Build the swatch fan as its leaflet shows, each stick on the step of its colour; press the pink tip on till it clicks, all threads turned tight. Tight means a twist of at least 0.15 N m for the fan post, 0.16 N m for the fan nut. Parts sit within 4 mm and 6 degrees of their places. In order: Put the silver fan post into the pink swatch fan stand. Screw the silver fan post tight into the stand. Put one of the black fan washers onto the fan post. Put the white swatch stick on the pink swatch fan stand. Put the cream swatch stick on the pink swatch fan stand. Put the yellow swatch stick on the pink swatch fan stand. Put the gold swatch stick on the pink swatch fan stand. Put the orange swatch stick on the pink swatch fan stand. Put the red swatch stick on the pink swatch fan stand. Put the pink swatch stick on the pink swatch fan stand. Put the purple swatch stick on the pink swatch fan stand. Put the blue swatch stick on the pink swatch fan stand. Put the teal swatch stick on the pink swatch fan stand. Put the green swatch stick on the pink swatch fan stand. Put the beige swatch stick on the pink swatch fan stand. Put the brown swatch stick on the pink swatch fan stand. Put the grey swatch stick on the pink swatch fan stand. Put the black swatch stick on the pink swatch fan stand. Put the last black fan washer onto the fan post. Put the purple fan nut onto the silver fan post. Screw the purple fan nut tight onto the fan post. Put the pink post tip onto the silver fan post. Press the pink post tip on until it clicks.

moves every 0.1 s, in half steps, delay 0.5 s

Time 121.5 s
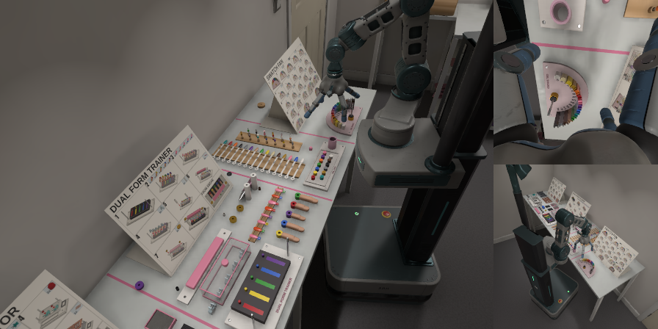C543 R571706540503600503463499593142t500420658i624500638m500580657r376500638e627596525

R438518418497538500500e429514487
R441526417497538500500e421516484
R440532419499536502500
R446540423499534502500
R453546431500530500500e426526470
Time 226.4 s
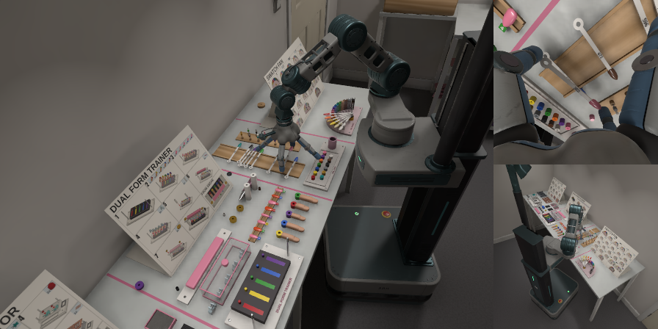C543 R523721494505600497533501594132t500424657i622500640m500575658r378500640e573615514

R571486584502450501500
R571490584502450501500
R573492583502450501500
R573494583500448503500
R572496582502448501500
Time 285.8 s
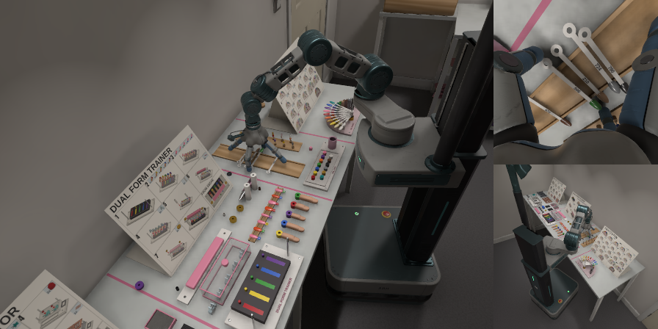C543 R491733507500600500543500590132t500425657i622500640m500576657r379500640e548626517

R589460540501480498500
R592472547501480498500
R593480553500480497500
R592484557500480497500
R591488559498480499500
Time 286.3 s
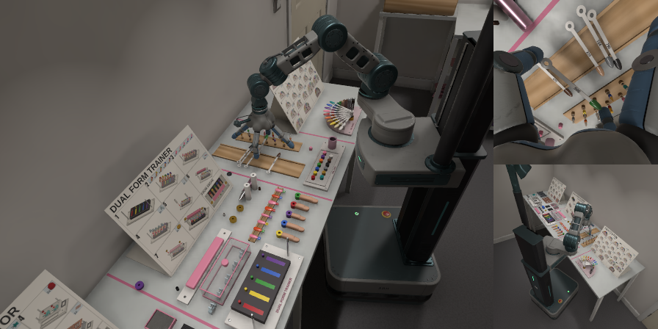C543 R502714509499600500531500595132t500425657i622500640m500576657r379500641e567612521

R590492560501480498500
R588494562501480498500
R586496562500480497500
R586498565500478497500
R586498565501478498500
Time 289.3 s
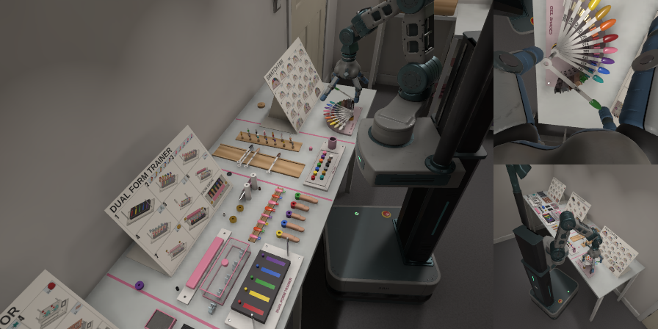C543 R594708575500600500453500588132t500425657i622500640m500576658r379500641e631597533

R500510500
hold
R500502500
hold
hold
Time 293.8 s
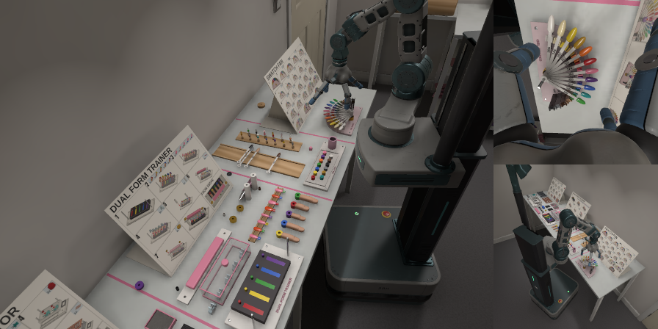C543 R580707563500600501465500594142t500419657i624500638m500580658r376500638e626596531

R411498435500526500500
R408500436499524502500
R407504437499524502500
R406506442499522502500
R404508445499522502500
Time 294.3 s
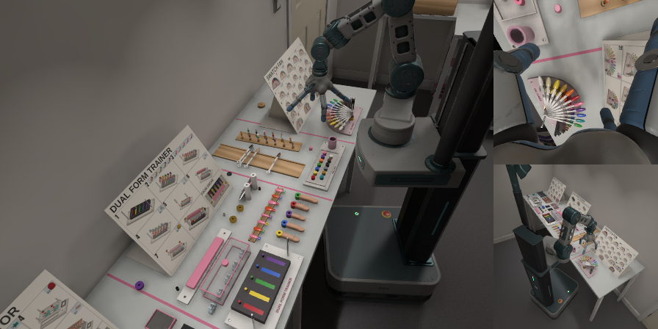C543 R556705544500600500489500599142t500419657i624500638m500580658r376500638e613597530

R403512447499522502500
R402514448499522502500
R401520453500520503500e413540478
R402526458500520503500e413546478
R405534465500520503500e414546479
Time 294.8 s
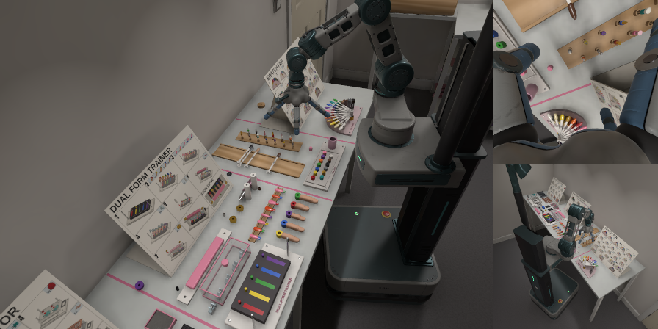C543 R532706527501600500512500599142t500419657i624500638m500580658r376500638e592601528

R407542472499520502500e417550483
R422550482499516502500
R440554492500514503500
R461552497500508503500
R476546500500504503500
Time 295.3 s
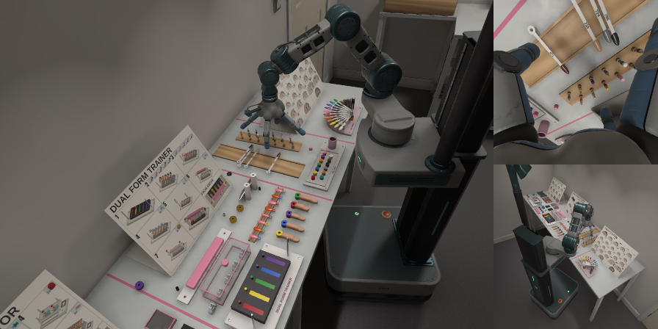C543 R506711513501600500532500595142t500419657i624500638m500580658r376500638e568611523

R489534502
R497522500
R502510501500500500500
hold
hold
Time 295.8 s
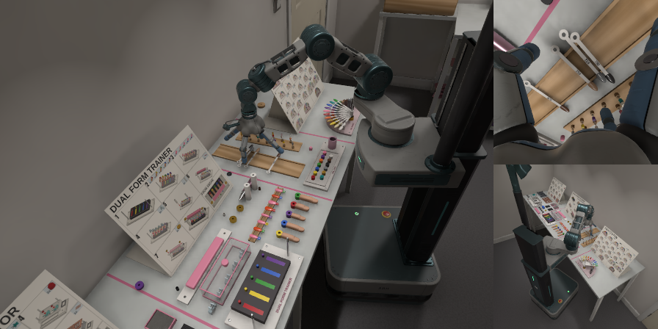C543 R487724508501600500545500589142t500419657i624500638m500580658r376500638e549623518

hold
R500506500
R499514502
R500522503
R502524501
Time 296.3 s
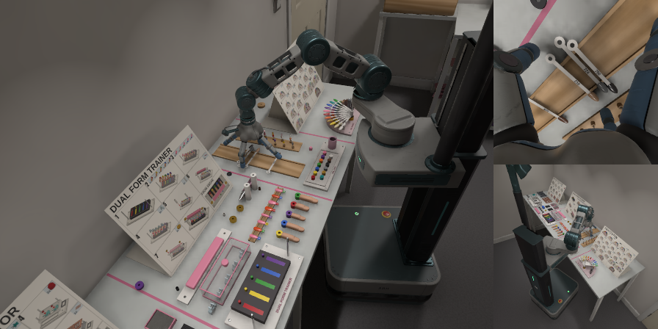C543 R486729509500600500546500589142t500419657i624500638m500580658r376500638e547626518

R500520500
R500512500
R500506500
hold
hold
hold
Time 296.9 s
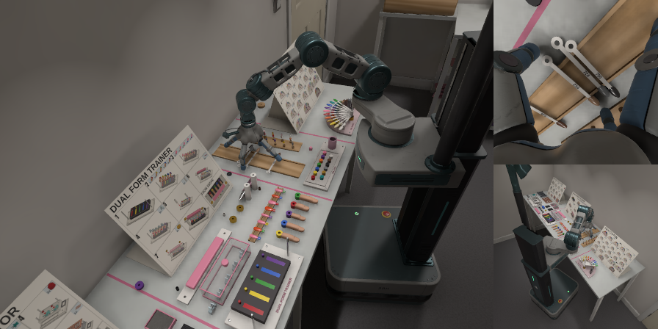C543 R486733509500600500546500589142t500419657i624500638m500580658r376500638e545628518

Rt500506501m500496500
hold
Rt500506500m500496500
Rt500500499m500499500
Rt500500499i499500501m500499500r501500501
Rt500501500i498500502m500498500
Rr502500502
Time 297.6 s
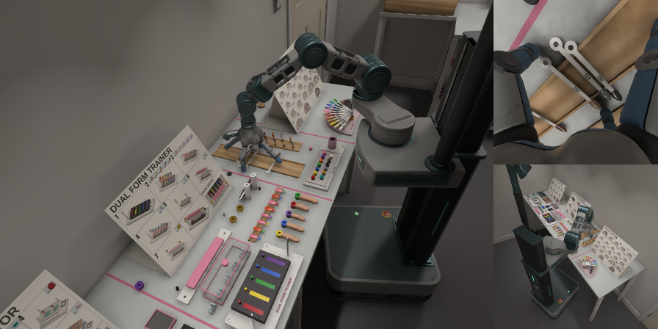C543 R486735509500600500546500589140t500420657i624500638m500580658r376500638e545629518

Rm500497500
hold
hold
R500494500
R500482500
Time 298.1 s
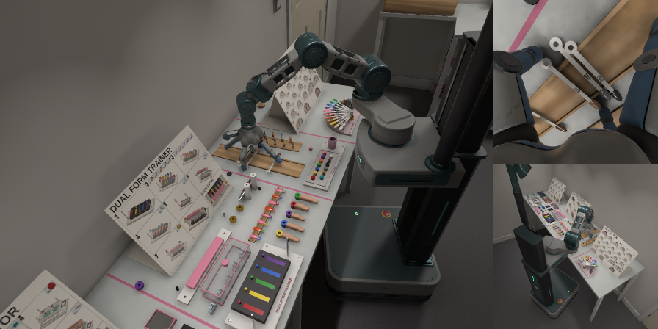C543 R486735509500600500546500589132t500425657i622500640m500576657r378500640e545629518

R506462499
R511438498500496500500
R530424499500492500500e547458506
R555424502500486500500e569448509
R577434512500484500500e580446515
R589448526501484498500e585448518
R596462538500484497500e589454523
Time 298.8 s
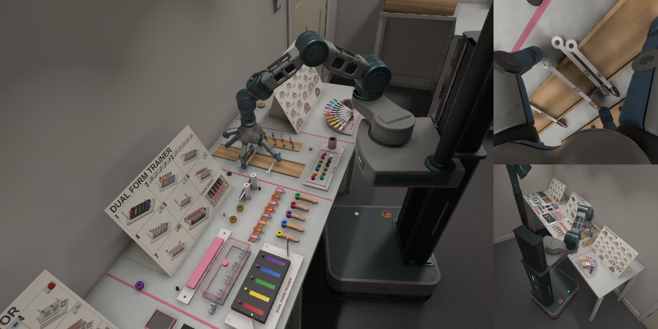C543 R486731509500600500546500589132t500425657i622500640m500576657r378500640e546626518

R598472544500484497500
R600478548500484497500
R598484552501484498500
R596486555500484500500
R595490557498482499500
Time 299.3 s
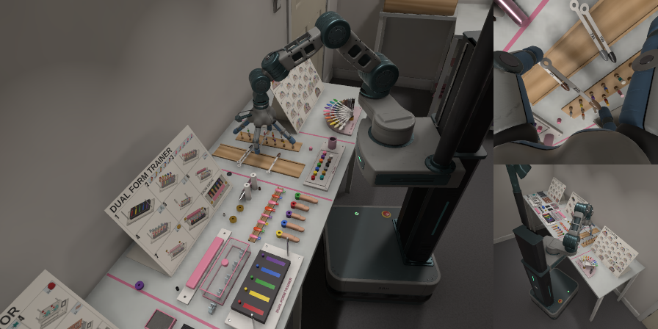C543 R502713511499600500535500594132t500425657i622500640m500576657r378500640e565613521

R594492558500482497500
R592494560500482497500
R592496560501482498500
R593498563501482498500
R592500564501482498500
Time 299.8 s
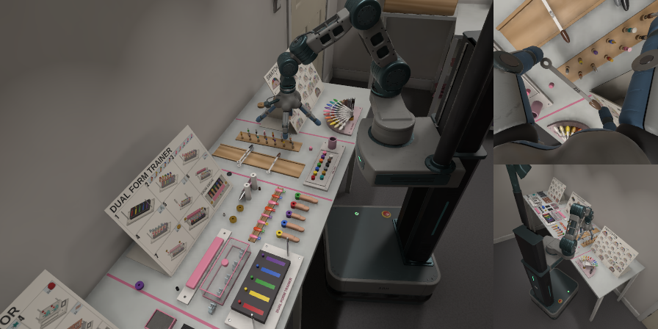C543 R528707525499600500520500598132t500425657i622500640m500576657r378500640e589602527

R588500566501482498500
R587500568501482498500
R587502568500482497500
R586502565500484497500
R585502567501484498500
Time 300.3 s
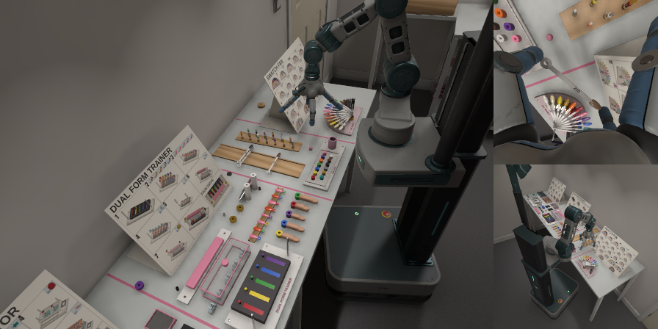C543 R555705543499600500501500600132t500425657i622500640m500576657r378500640e614597530

R577502564502484501500
R570504557500486500500e529510503
R557502547501488498500e522510503
R545502537501492498500e514504505
R531502529501494498500
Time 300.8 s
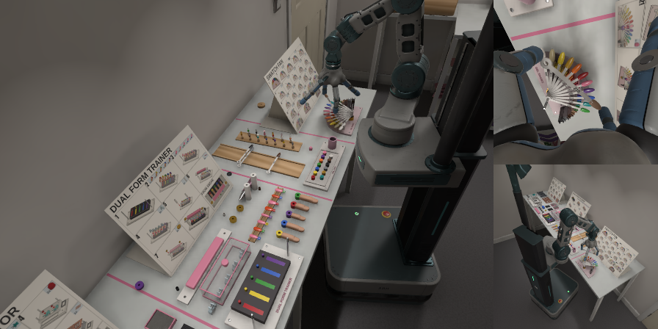C543 R578706561500600499485500599132t500425657i622500640m500576657r378500640e627596530

R521502519501496498500
R511498508
R503498502
hold
hold
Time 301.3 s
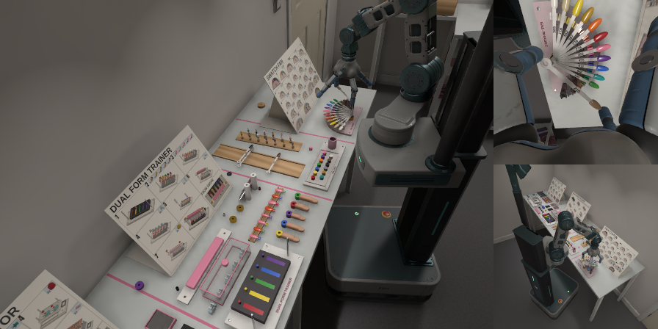C543 R593706573499600500474500597132t500425657i622500640m500576657r378500640e632597531

hold
R500506500500498500500
R500514500500496500500
R500522497500496500500
R500526497500496500500
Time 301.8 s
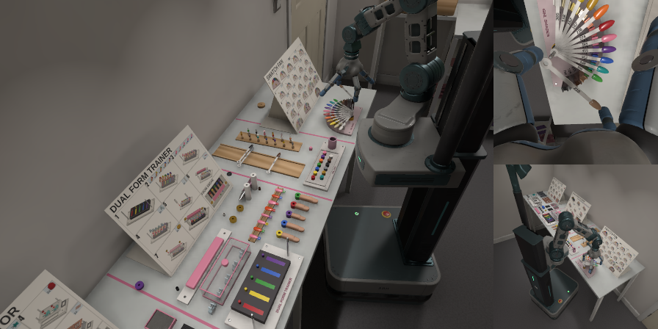C543 R596706576500600500472500596132t500425657i622500640m500575657r378500640e633597532

R500524500
R499522502
R500518500
R500512500
R500508500
R500506500
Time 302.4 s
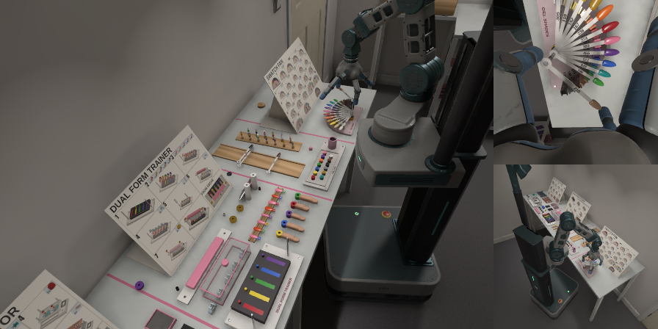C543 R596711576500600500470500595132t500425657i622500640m500575657r378500640e631598534

hold
hold
hold
R500506500
R500514500
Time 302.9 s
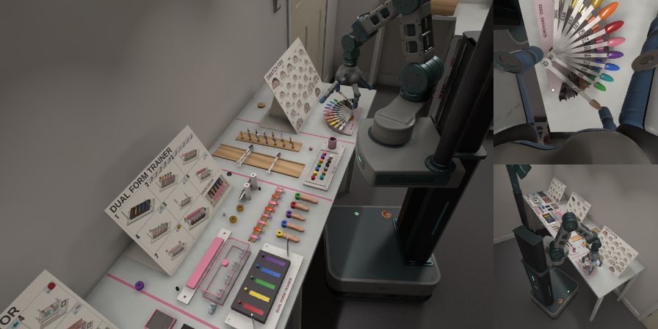C543 R596715576500600500469500595132t500425657i622500640m500576657r378500640e629599536

R500520500
R498524499
R498524499
R500518500
R501512498
R500506500
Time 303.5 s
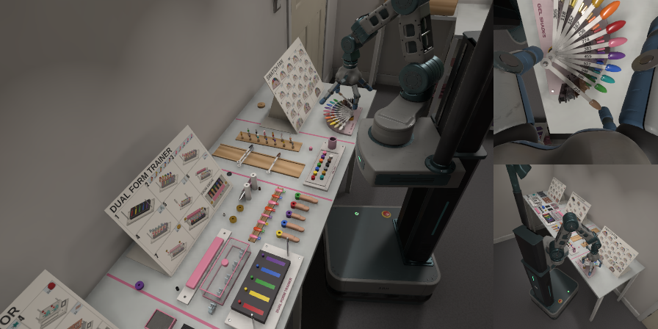C543 R596717576500600500469500595132t500425657i622500640m500576657r378500640e627600538

hold
hold
hold
Rt500501500m500499500
Rt500499500m500499500
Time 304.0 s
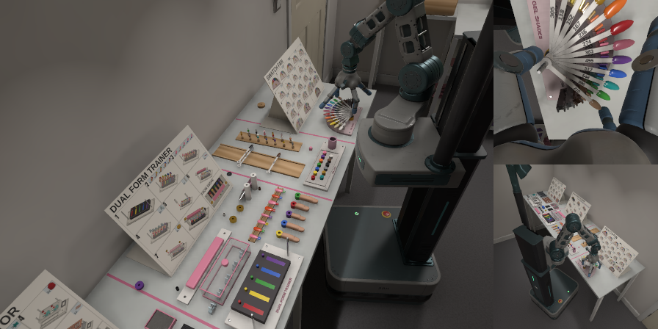C543 R596722576500600500469500595132t500425657i622500640m500575657r378500640e625601541

Rt500498500m500502500
R500502500t500495500m500504500
Rm500505500
R500500500i501500499m500503500r499500499
hold
Ri502500498r498500498
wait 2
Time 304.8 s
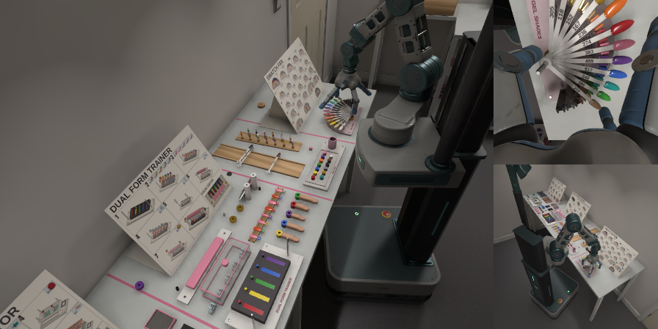C543 R596722576500600500469500595136t500423657i622500640m500577657r378500640e625601541

R500488500
R500474500
R500454500
R498442496
R486448488500504500500
R470464474500506500500
R449480454500512500500
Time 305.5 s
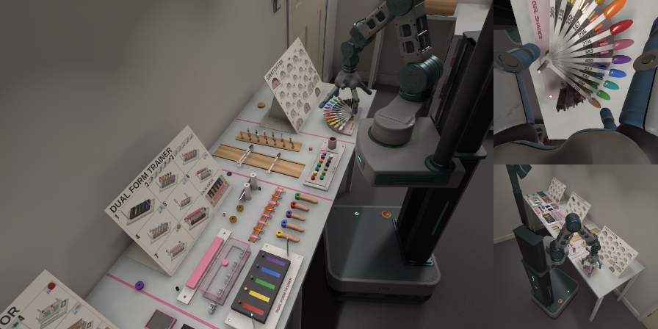C543 R596720576500600500469500595141t500420657i624500638m500580657r376500638e626600539

R432490437500516500500
R420496429498518499500
R416498424497518500500
R416498424499520502500
R416498424500520500500
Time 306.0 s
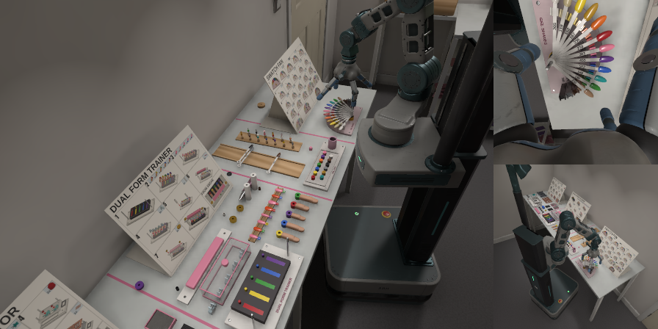C543 R592709572500600501473499596141t500420657i624500638m500580657r376500638e630597533

R415500426500520500500e452508496
R415500426499520502500
R419500424499520502500
R416502424499518502500
R416504424499518502500
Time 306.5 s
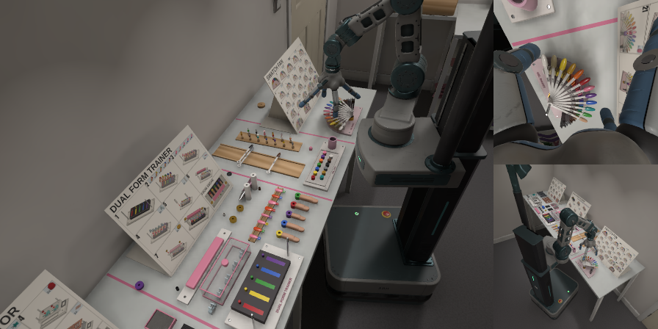C543 R569708550500600501492499600141t500420657i624500638m500580657r376500638e620596530

R419504424499518502500
R416506424499518502500
R415508426499520502500
R417512427499520502500
R417516427499520502500e425532472
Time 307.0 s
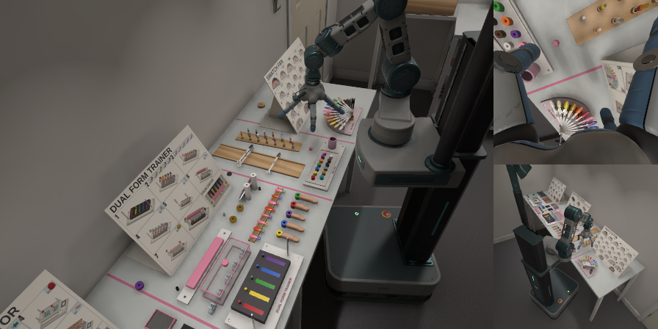C543 R548708532500600501508499600141t500420657i624500638m500580657r376500638e607598529

R418526433499520502500e421540469
R423536439499522502500
R435548454499520502500
R450556470499516502500
R470556484500510503500
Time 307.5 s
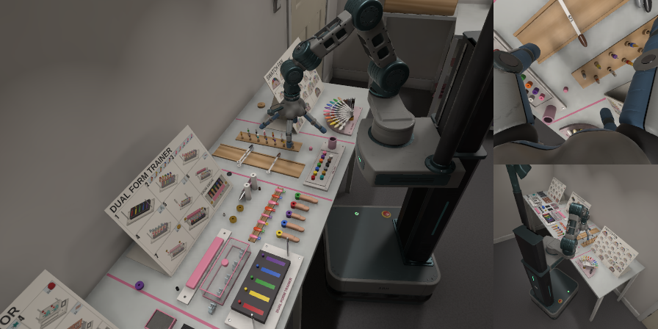C543 R526710511500600500526500596141t500420657i624500638m500580657r376500638e586603523

R485548494
R494534498499502502500
R499522502
hold
hold
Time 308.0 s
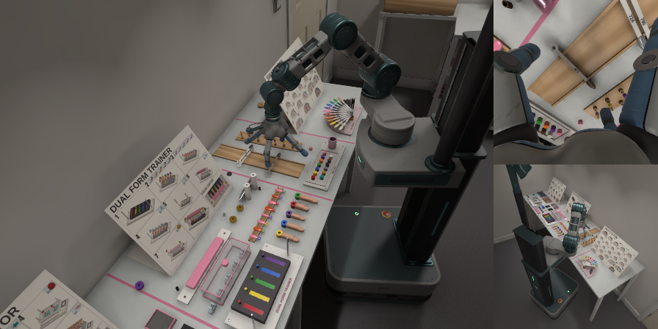C543 R509722498501600500543500590141t500420657i624500638m500580657r376500638e566614516

R500500500
hold
hold
hold
R500506500
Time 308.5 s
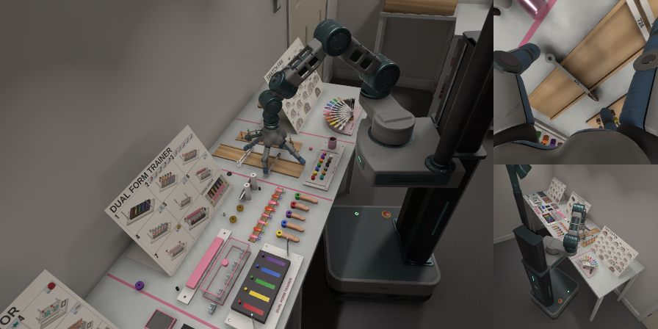C543 R508729498500600500544500590141t500420657i624500638m500580657r376500638e561618514

R500514500
R500522500
R500524500
R500520500
R500512500
R500506500
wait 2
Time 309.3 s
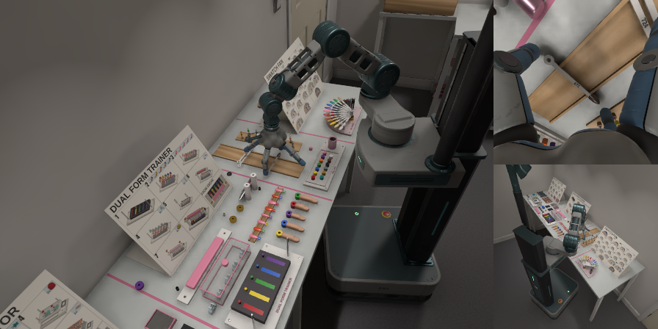C543 R508732498500600500544500590141t500420657i624500638m500580657r376500638e560619514

hold
Rt500506500m500495500
hold
Rt500506500m500495500
Rt500502500
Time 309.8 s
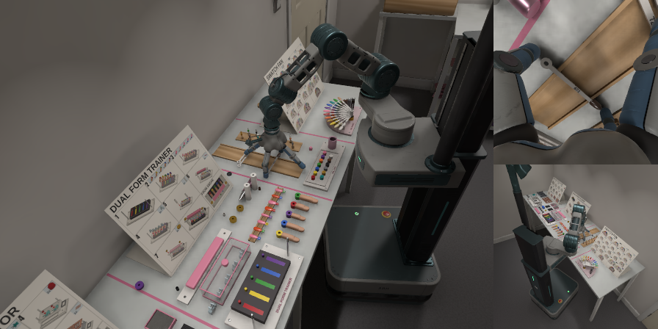C543 R508735498500600500544500590141t500420657i624500638m500580657r376500638e559621513

Ri499500501r501500501
hold
Ri498500501r502500502
Ri499500501
Ri498500501
Ri498500502
R500492500
R500482500
R503462500e521482505
R511438498501498498500i501500499e537470506
R528424505501494498500e551458511
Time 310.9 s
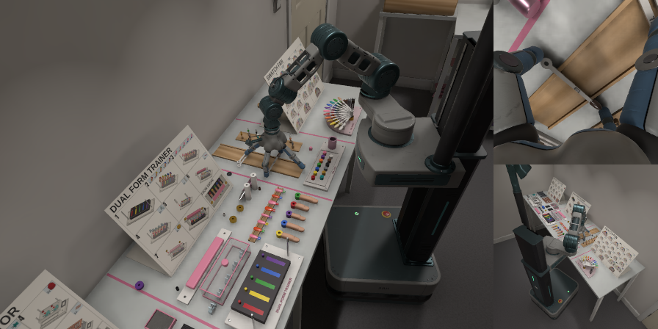C543 R508735498500600500544501590132t500425657i621500640m500576657r378500640e559621513

R548424519500490500500e569452519
R564436538500486500500i499500501
R576452556501486498500
R579466568501486498500
R582476575501488498500i501500499
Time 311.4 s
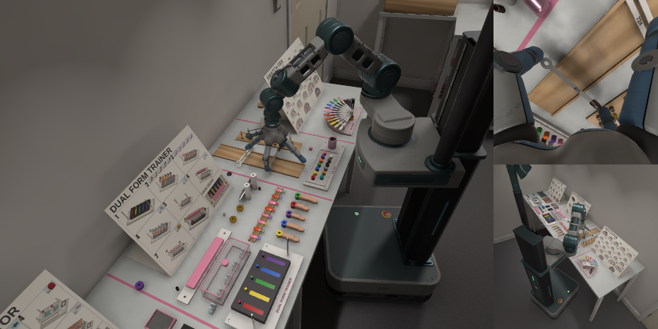C543 R511722498500600500542500591132t500425657i621500641m500576657r378500640e566614515

R584480576500488497500
R582486575500486497500
R582490575501486498500i499500500
R584492576501488498500i499500501
R584494576500488500500
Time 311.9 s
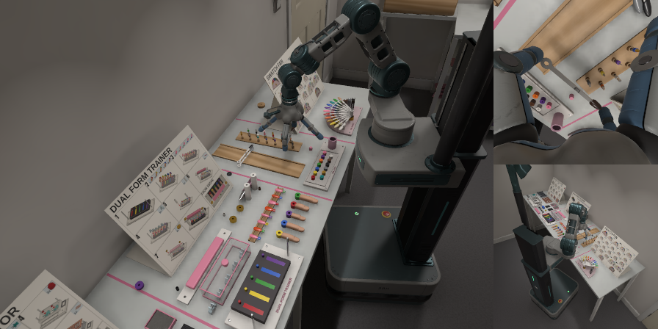C543 R528711511499600500532500595132t500425657i620500642m500576657r378500640e584605521

R584496576500486500500
R584498576501486498500
R582498575501488498500i501500499
R582498575501488498500
R585500574501486498500
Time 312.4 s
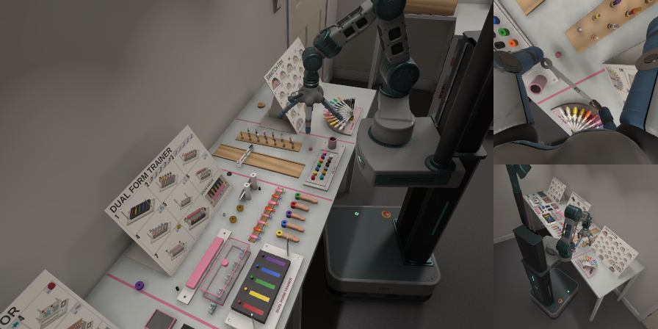C543 R550707531499600500520500598132t500425657i621500641m500576657r378500640e605598528

R585500574501486498500
R582498575501488498500
R575498570501488498500
R568500563501488498500
R556500552501490498500
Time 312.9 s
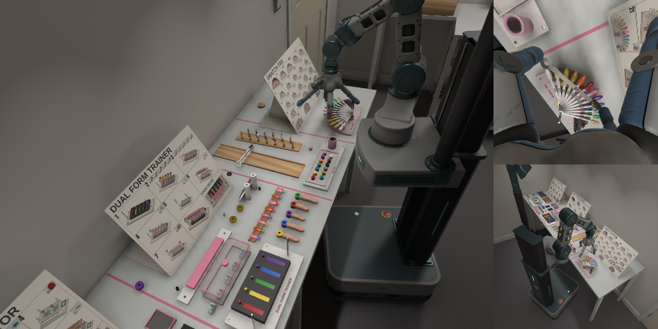C543 R575707554499600500506500600132t500425657i621500641m500576657r378500640e625596529

R546498542501494498500e515508506
R533500530501496498500
R521500519
R509500511
hold
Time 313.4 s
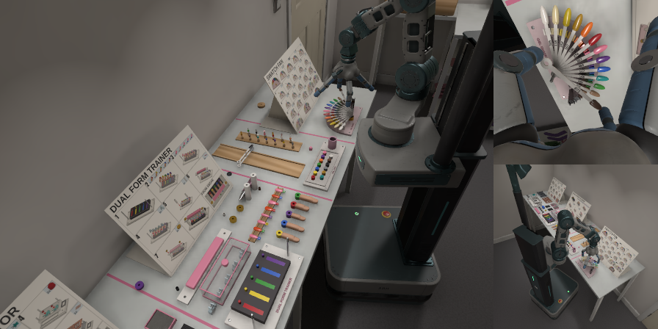C543 R593707570499600500495500600132t500425657i621500641m500576657r378500640e631596530

hold
R500500500500498500500
hold
hold
hold
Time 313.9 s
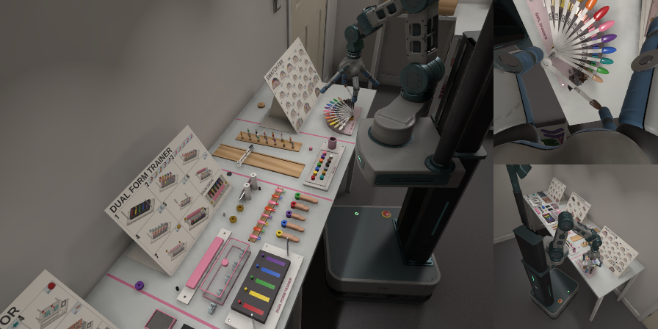C543 R599706577500600500492500600132t500425657i621500641m500576657r378500640e634597532

R498506499
R500514497500496500500
R501520498
R501524498
R501524498500498500500
R500522500
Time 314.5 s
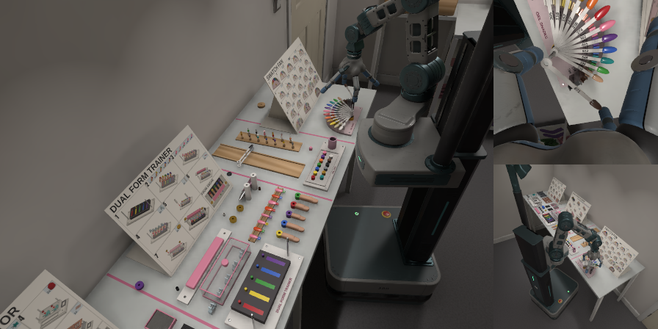C543 R599706577500600500492500600132t500425657i621500641m500576657r378500640e634597532

R499516502
R500512500
R500510500
R500506500
hold
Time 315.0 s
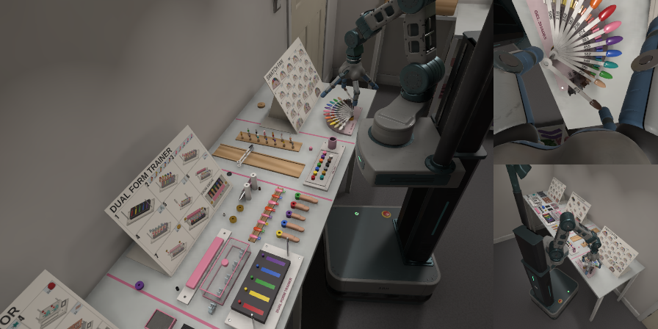C543 R599712576500600500489500599132t500425657i621500641m500576657r378500640e632598534

hold
R500506500
R500512500
R500518500
R500522500
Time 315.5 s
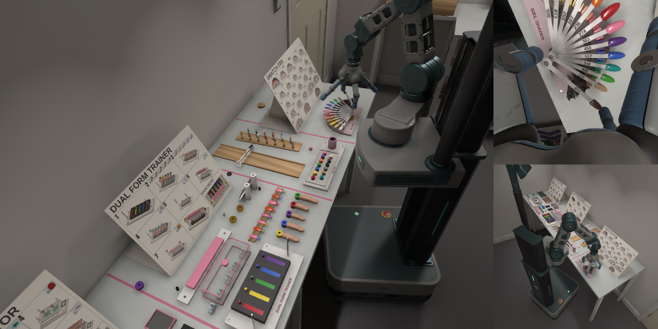C543 R599715576500600500489500599132t500425657i621500641m500576657r378500640e630599536

R500522500
R500518500
R500510500
R500506500
hold
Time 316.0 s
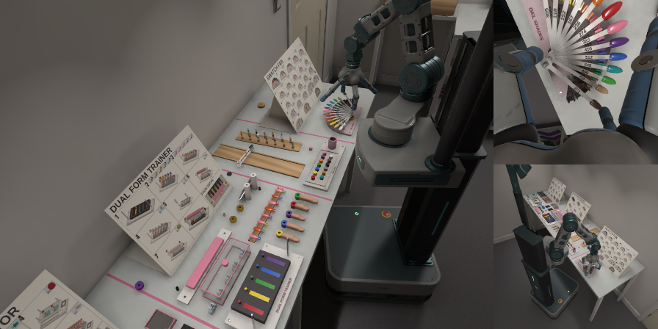C543 R599717576500600500489500599132t500425657i621500641m500576657r378500640e629599538

hold
hold
hold
Rm500499500
Rt500499500m500501500
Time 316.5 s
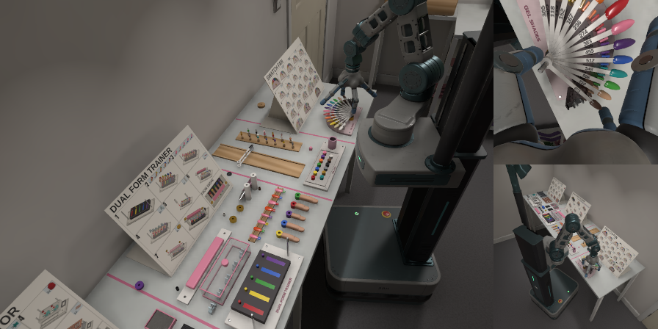C543 R599721576500600500489500599132t500425657i621500641m500576657r378500640e627600540

Rt500497500m500503500
Rt500494500m500505500
hold
Rt500497500i501500499m500502500r499500499
Ri502500498
Rr498500498
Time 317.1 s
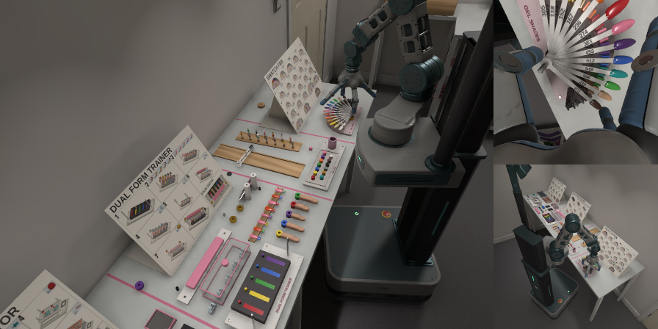C543 R599722576500600500489500599132t500425657i621500641m500576657r378500640e627600540

Ri502500498
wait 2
R500488500
R500474500
R500456500
R497444498
R483450486500502500500
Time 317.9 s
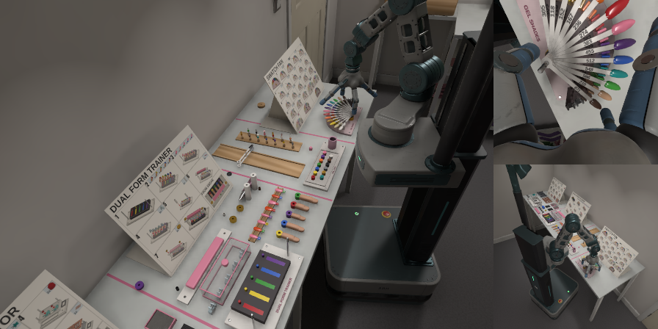C543 R599722576500600500489500599142t500419657i623500639m500580657r376500638e627600540

R467464470500504500500
R447476453500506500500
R429482441500508500500
R421488432498508499500
R416492431498510499500
